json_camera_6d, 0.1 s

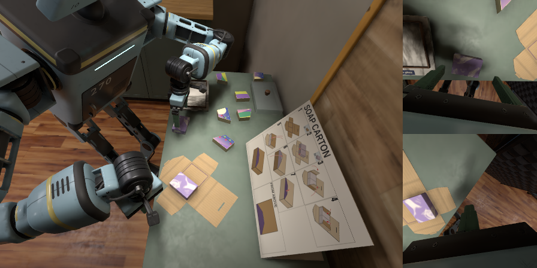R -166 217 584, -10 65 76, -68 51 -52, 0. L -84 -82 828, -4 65 76, -21 74 -64, 110. Base. Camera 695, 5 -61 -79
{"right": {"position": [-0.166, 0.217, 0.584], "rotation": [0.724, 0.569, -0.389, -0.682, 0.509, -0.525], "gripper": 0.000}, "left": {"position": [-0.084, -0.082, 0.828], "rotation": [0.977, 0.188, -0.101, -0.209, 0.741, -0.639], "gripper": 0.110}, "base": [0.000, 0.000, 0.000]}

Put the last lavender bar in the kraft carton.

{"right": {"position": [-0.166, 0.217, 0.584], "rotation": [0.724, 0.569, -0.389, -0.682, 0.509, -0.525], "gripper": 0.000}, "left": {"position": [-0.088, -0.087, 0.831], "rotation": [0.980, 0.180, -0.085, -0.194, 0.766, -0.613], "gripper": 0.110}, "base": [0.000, 0.000, 0.000]}
